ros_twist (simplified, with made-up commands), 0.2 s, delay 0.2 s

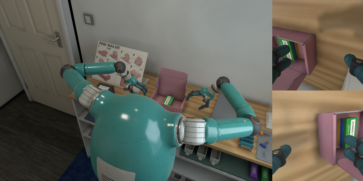R 471 -178 923, -5 54 -84, 0 84 54, 83, tips 0 -51 145, 12 50 147, -12 49 147. L 392 173 948, 24 -41 -88, 7 91 -41, 85, tips 0 51 146, 12 -51 146, -12 -51 147. Base. Camera -584 -287 1890, 68 33 -65, 43 -90 -1

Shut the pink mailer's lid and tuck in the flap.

right_twist: {linear: {x: 0.177, y: 0.001, z: -0.008}, angular: {x: 0.24, y: 0.09, z: -0.03}}
right_gripper: {position: 0.088}
right_thumb: {thumb_x: 0.000, thumb_y: -0.009, thumb_z: 0.000}
right_index: {index_x: 0.000, index_y: 0.000, index_z: 0.000}
right_middle: {middle_x: 0.000, middle_y: 0.000, middle_z: 0.000}
left_twist: {linear: {x: 0.000, y: 0.000, z: 0.000}, angular: {x: 0.00, y: 0.00, z: 0.00}}
left_gripper: {position: 0.086}
left_thumb: {thumb_x: 0.000, thumb_y: 0.000, thumb_z: 0.000}
left_index: {index_x: 0.000, index_y: 0.000, index_z: 0.000}
left_middle: {middle_x: 0.000, middle_y: 0.000, middle_z: 0.000}
cmd_vel: {linear: {x: 0.000, y: 0.000}, angular: {z: 0.00}}
